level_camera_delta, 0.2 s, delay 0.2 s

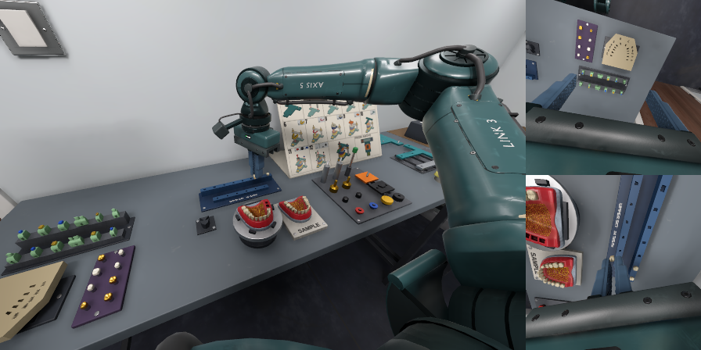R -17 261 388, 0 100 0, -72 -1 70, 7. L -384 89 130, 0 100 0, -92 0 -39, 110. Base. Head -23 35. Camera 346, 0 57 82, 100 0 0

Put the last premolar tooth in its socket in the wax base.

R522479409500418500497 L500500500500500500500 B500500500
